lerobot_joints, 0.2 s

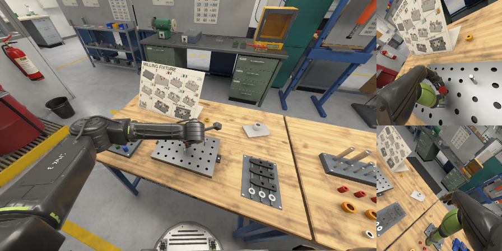R joints 32 111 13 95 111 -96 10, 310 -471 476, 0 0 -100, 100 0 0, 96, tips 15 -12 123, 21 106 124, 4 106 125, -13 107 122, -28 104 102. L joints 77 12 -94 100 41 -98 107, 475 -4 64, 0 1 -100, -94 -34 0, 14, tips 15 -31 124, 24 -60 125, 6 -59 125, -10 -42 56, -22 -41 51. Torso joints 462. Base. Head -1 46. Camera 103 -5 572, 69 -1 -72, -2 -100 0
{"right_j1.pos": 32.2, "right_j2.pos": 110.6, "right_j3.pos": 13.3, "right_j4.pos": 95.3, "right_j5.pos": 111.3, "right_j6.pos": -95.8, "right_j7.pos": 9.8, "right_grip.pos": 100, "right_thumb_x.pos": 14.9, "right_thumb_y.pos": -12.0, "right_thumb_z.pos": 123.1, "right_index_x.pos": 21.1, "right_index_y.pos": 105.6, "right_index_z.pos": 124.2, "right_middle_x.pos": 3.9, "right_middle_y.pos": 106.3, "right_middle_z.pos": 125.3, "right_ring_x.pos": -12.6, "right_ring_y.pos": 106.7, "right_ring_z.pos": 121.6, "right_little_x.pos": -28.1, "right_little_y.pos": 104.4, "right_little_z.pos": 102.2, "left_j1.pos": 76.6, "left_j2.pos": 12.1, "left_j3.pos": -93.9, "left_j4.pos": 99.9, "left_j5.pos": 40.9, "left_j6.pos": -98.2, "left_j7.pos": 107.4, "left_grip.pos": 14, "left_thumb_x.pos": 15.5, "left_thumb_y.pos": -30.9, "left_thumb_z.pos": 124.1, "left_index_x.pos": 24.1, "left_index_y.pos": -60.4, "left_index_z.pos": 125.2, "left_middle_x.pos": 6.5, "left_middle_y.pos": -59.3, "left_middle_z.pos": 124.9, "left_ring_x.pos": -9.8, "left_ring_y.pos": -42.1, "left_ring_z.pos": 55.9, "left_little_x.pos": -21.7, "left_little_y.pos": -41.5, "left_little_z.pos": 50.8, "t1.pos": 462.2, "forward.pos": 0.0, "left.pos": 0.0, "turn_left.pos": 0.0, "pan.pos": -1.0, "tilt.pos": 46.1}

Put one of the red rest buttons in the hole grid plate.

{"right_j1.pos": 32.2, "right_j2.pos": 110.6, "right_j3.pos": 13.3, "right_j4.pos": 95.4, "right_j5.pos": 111.3, "right_j6.pos": -95.8, "right_j7.pos": 9.8, "right_grip.pos": 100, "right_thumb_x.pos": 14.9, "right_thumb_y.pos": -12.0, "right_thumb_z.pos": 123.1, "right_index_x.pos": 21.1, "right_index_y.pos": 105.6, "right_index_z.pos": 124.3, "right_middle_x.pos": 3.9, "right_middle_y.pos": 106.3, "right_middle_z.pos": 125.3, "right_ring_x.pos": -12.6, "right_ring_y.pos": 106.7, "right_ring_z.pos": 121.6, "right_little_x.pos": -28.1, "right_little_y.pos": 104.3, "right_little_z.pos": 102.2, "left_j1.pos": 76.4, "left_j2.pos": 12.2, "left_j3.pos": -94.0, "left_j4.pos": 99.6, "left_j5.pos": 40.7, "left_j6.pos": -97.8, "left_j7.pos": 107.1, "left_grip.pos": 0, "left_thumb_x.pos": 16.7, "left_thumb_y.pos": -45.9, "left_thumb_z.pos": 119.5, "left_index_x.pos": 22.7, "left_index_y.pos": -52.4, "left_index_z.pos": 123.0, "left_middle_x.pos": 6.0, "left_middle_y.pos": -52.7, "left_middle_z.pos": 122.1, "left_ring_x.pos": -10.0, "left_ring_y.pos": -42.3, "left_ring_z.pos": 55.8, "left_little_x.pos": -21.3, "left_little_y.pos": -41.5, "left_little_z.pos": 50.7, "t1.pos": 462.2, "forward.pos": -0.1, "left.pos": 0.0, "turn_left.pos": 0.0, "pan.pos": -1.0, "tilt.pos": 46.1}
